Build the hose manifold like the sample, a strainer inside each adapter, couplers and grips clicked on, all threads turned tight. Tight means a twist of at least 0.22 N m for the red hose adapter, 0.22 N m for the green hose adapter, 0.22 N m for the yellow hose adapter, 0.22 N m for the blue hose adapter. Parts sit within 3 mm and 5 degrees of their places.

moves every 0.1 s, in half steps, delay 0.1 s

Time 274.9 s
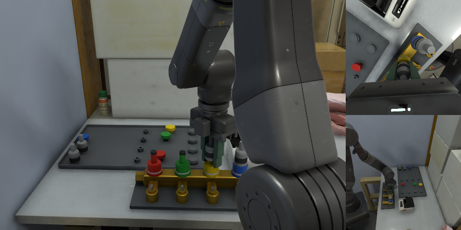C524 R522603412500600501562500422028e524465363

hold
R502496500
R502486498
R500478498
R500484498
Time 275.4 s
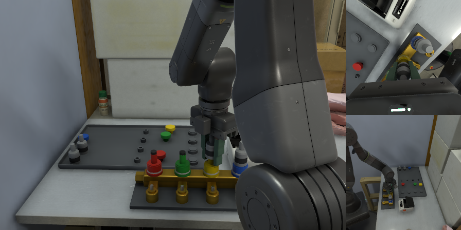C524 R522601411500600501562500422028e524465362

hold
hold
hold
R500504498
R500508498
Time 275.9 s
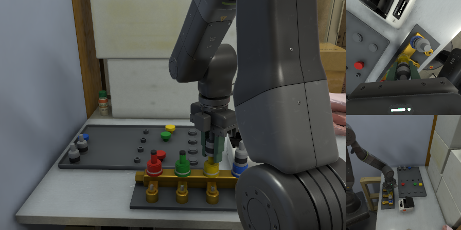C524 R522600411500600501562500422028e525464360

R500508500
R500508500
R500508500
R502506498
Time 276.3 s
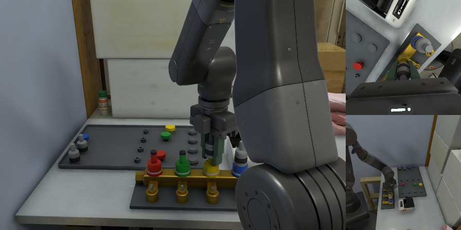C524 R522601411500600501562500422028e524465362

R502504498
hold
hold
hold
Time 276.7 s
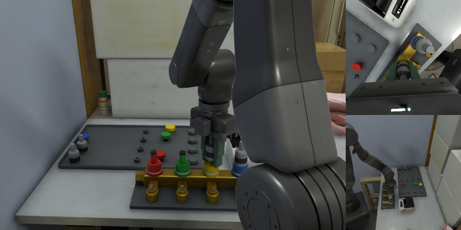C524 R522602411500600501562500422028e524465363

R500498500500500500513
hold
R500500498
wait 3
R500494500
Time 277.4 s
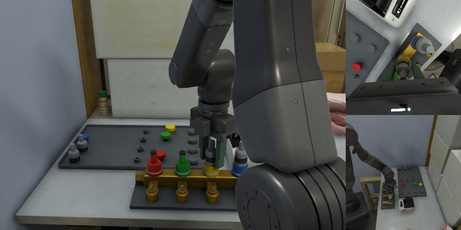C524 R522602411500600501562500422041e524465363

R500486500
R502484498
hold
R500498500
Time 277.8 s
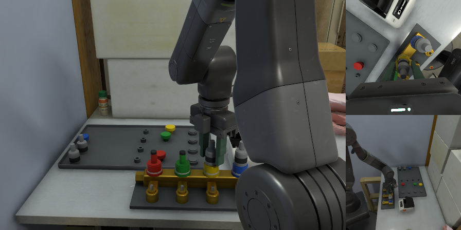C524 R522600411500600501562500422041e525464360

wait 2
R500500498500500500460
R500500498500500500460
R500498500500500500460
hold
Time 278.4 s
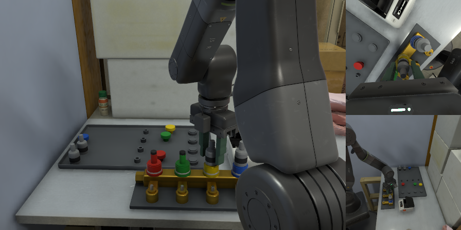C524 R522600411500600501562500422041e525464360

hold
R502500498500500500490
R500504498500500500490
R500512500500500500490
R500518500
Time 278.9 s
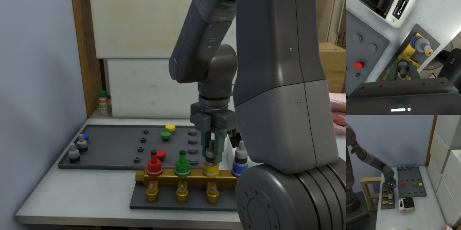C524 R522600411500600501562500422028e525464360

R500526500
R500530500
R500538500
R500540500
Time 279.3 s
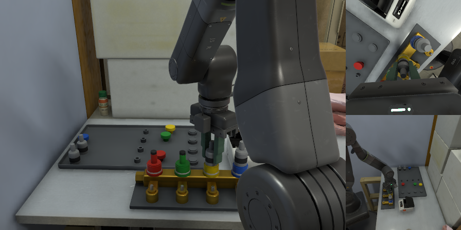C524 R522600411500600501562501422028e525464361

R500542500
R499502504
hold
hold
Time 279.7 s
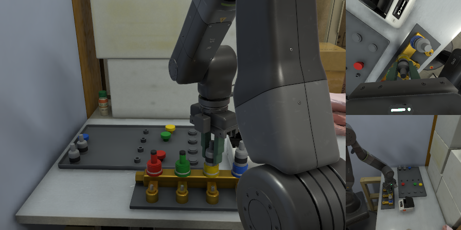C524 R522600411500600501562500422028e525464361

hold
hold
R498498502
hold
R498496502
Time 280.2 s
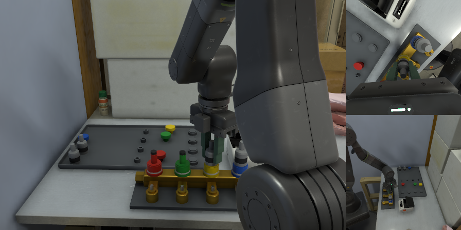C524 R522600412501600500562500422028e525464361

hold
hold
hold
R500486502
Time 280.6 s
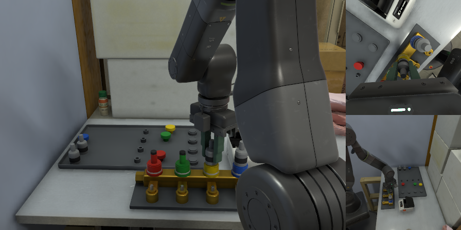C524 R522600412501600500562500422028e525464361

R500472502
R498468502
R498472502
R498476502
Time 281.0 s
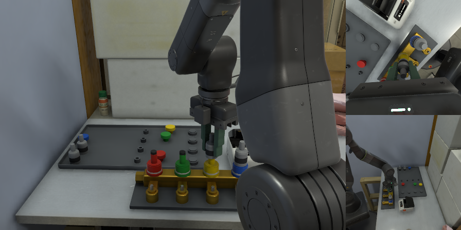C524 R522595412501600500562499422028e526463357

R500482500
R500496500
R500510500
R500516498
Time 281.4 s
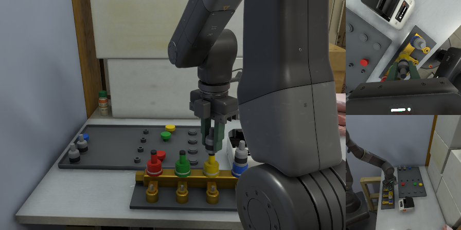C524 R521592412500600500562500422028e528462354

R502514498
R502518498
R502524498
hold
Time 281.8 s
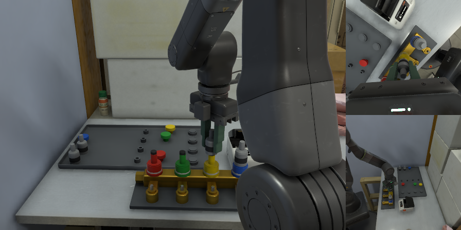C524 R522594412500600501562500422028e527462355

R500510500
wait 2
R500504500
R500498500
R500500500
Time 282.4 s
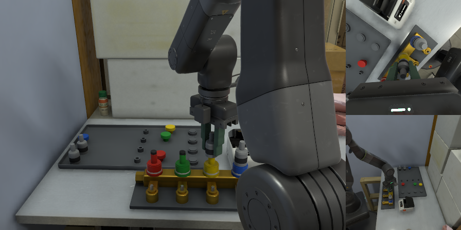C524 R522595412500600500562500422028e527463356

R500504498
R500508498
R500512498
R500514498
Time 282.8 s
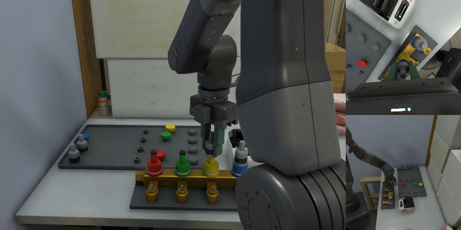C524 R522595412501600501562500422028e527463356

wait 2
R500504498
R502496498
R502494498
hold
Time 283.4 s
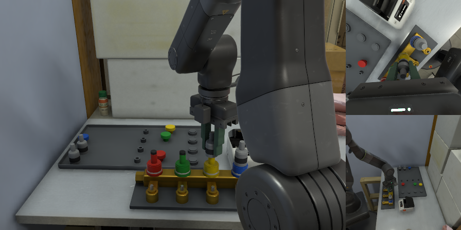C524 R522595412500600501562500422028e527463356

hold
hold
R500490500
R500480500
R500474500
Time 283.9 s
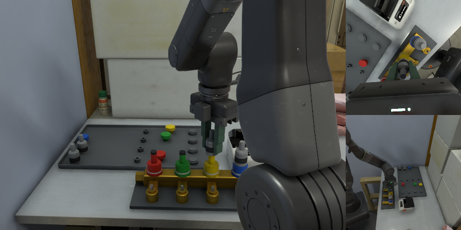C524 R522593412500600500562500422028e527462355

R500476500
R500486498
hold
hold
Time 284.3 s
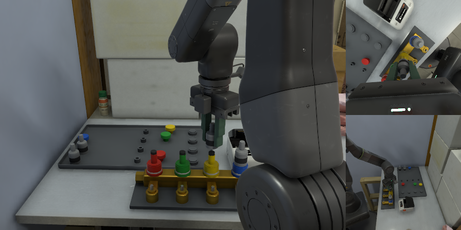C524 R522589412500600501562500422028e529461351

R500508498
R502518498
R502518500
R500514500
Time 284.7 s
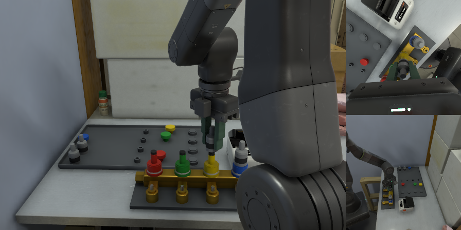C524 R522592412500600500562500422028e528462352

R500514498
R500514498
R500512500
R500512500
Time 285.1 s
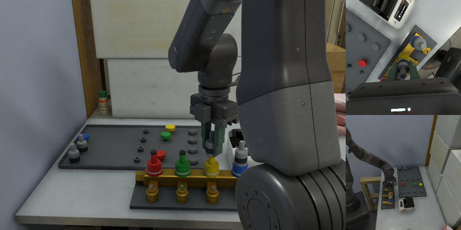C524 R522594412500600500562500422028e527462355

R502508498
hold
hold
R502504498
R502502498
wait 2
R501502496
hold
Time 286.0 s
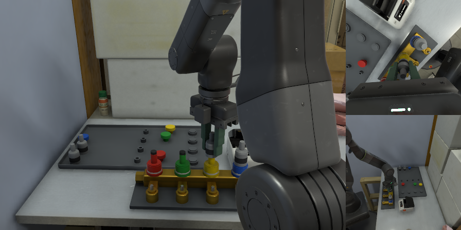C524 R522595412500600501562500422028e527463356

hold
R502500498
hold
R500502500
R500504500
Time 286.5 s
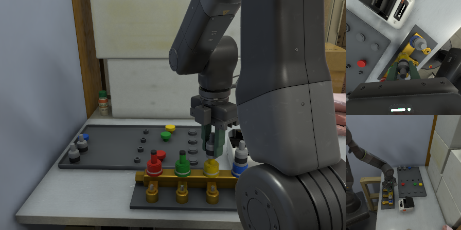C524 R522595411500600501562500422028e527463356

R500504500
hold
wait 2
R500508500
R500514500
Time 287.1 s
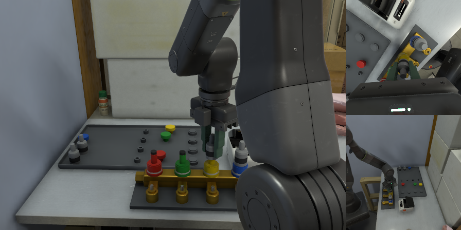C524 R522596411500600500562500422028e526463357

R500516500
R500516498
R500516498
R500514500
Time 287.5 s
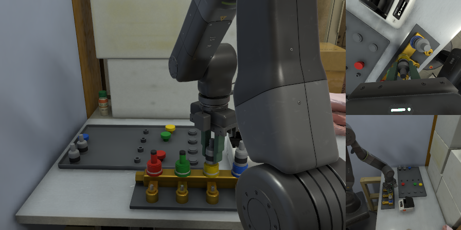C524 R522600411501600500562500422028e525464360

R502518498
R502524498
R502528498
R502532498
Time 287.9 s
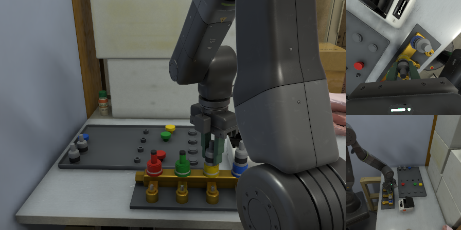C524 R522600411500600502562501422028e525464361

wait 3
R502534498
hold
R502536498
hold
R502534498
R502524498
R502512498
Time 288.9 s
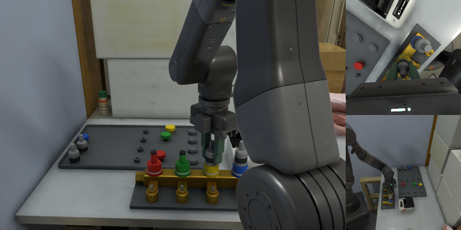C524 R522601411500600501562501422028e525464361

R500502500
R500494500
R500492500
hold
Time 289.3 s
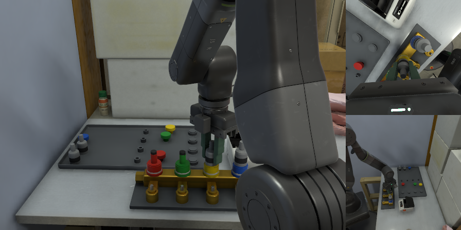C524 R522600411500600501562501422028e525464360

hold
R500492500500500500513
hold
hold
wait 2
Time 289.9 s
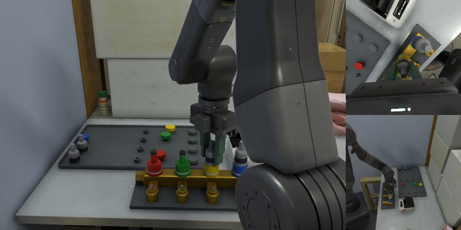C524 R522600412500600501562501422041e525464360

hold
R502486498
R502458498
R498432500500496500500
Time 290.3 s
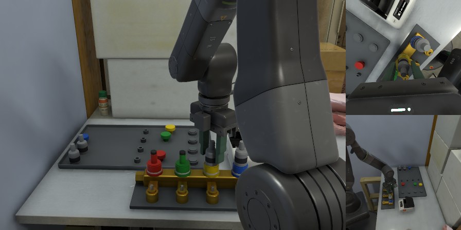C524 R522598412500600501562501422041e526463358

R492418503500486500500
R485420507502478498500
R474430513502472498500
R459444521502470498500
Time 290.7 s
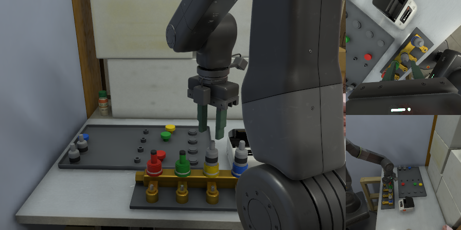C524 R520582412501600502569501428041e531460345

R446460528502468498500
R438478531502468498500
R434492532504468497500
R433500534504468499500
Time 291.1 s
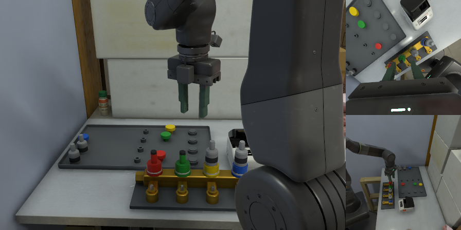C524 R509572418502600504584500446041e529460344

R433508534504470499500
R433514534504470499500
R432516532504468499500
R434516532502468500500
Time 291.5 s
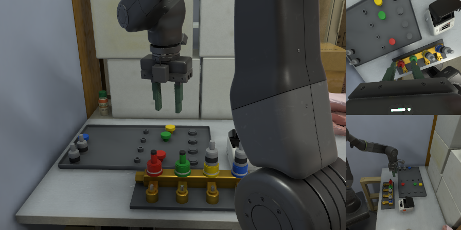C524 R494574426502600507595500468041e522462352

R434518532502468502500
R432518532504468501500
R434516532504470501500
R434516532504470501500
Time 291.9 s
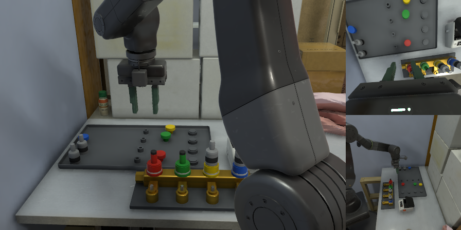C524 R479578433501600510600500492041e513466360

R434518532504468501500
R434518532504468501500
R434518532504470501500
R434520532504470501500
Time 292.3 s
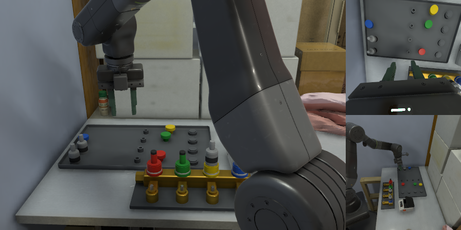C524 R464582440498599512599500516041e503472367

R434520530504468501500
R436522531504468501500
R438524531503468504500
R438526529503468504500
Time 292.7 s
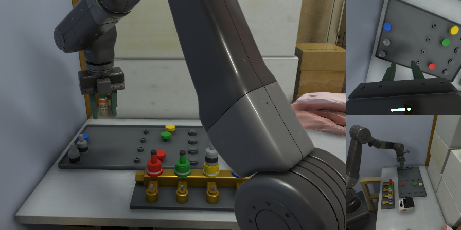C524 R449587447495599514592500539041e494479373

R438528527505470503500
R440534527505470503500
R446540526503468504500
R457544520503472504500
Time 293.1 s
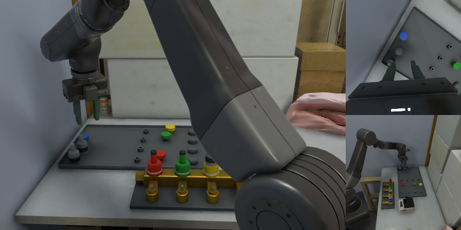C524 R435594454489598514580500560041e485488380

R476544512502480502500
R490532504502488502500
R498514500
hold
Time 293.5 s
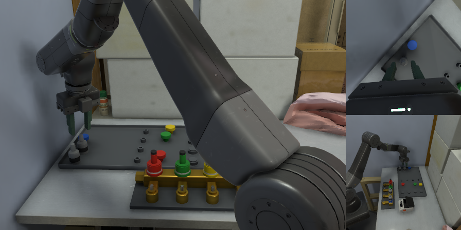C524 R428603457486598514569500572041e480495384

hold
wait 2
R504496499
hold
hold
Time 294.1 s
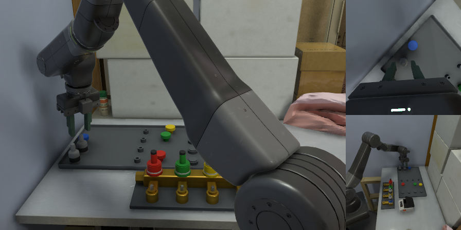C524 R428603457486598514569500572041e480495385

hold
R504520497
R504544497
R502554498
